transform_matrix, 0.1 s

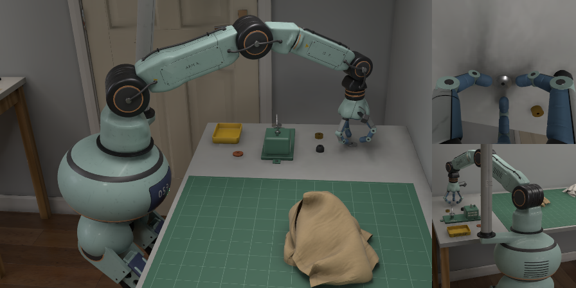R 554 348 799, 0 1 -100, -100 6 0, 43, tips 0 -30 132, 26 15 132, -26 15 133. Base. Camera 670 -1220 1549, -31 84 -44, 95 32 -5
matrix: -0.063 -0.998 0.003 0.554 -0.998 0.063 0.009 0.348 -0.009 -0.003 -1.000 0.799; gripper: 0.043; thumb: 0.000 -0.030 0.132; index: 0.026 0.015 0.132; middle: -0.026 0.015 0.133
base: 0.000 0.000 0.000

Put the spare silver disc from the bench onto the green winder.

matrix: -0.063 -0.998 0.003 0.553 -0.998 0.063 0.009 0.351 -0.009 -0.003 -1.000 0.795; gripper: 0.044; thumb: 0.000 -0.030 0.133
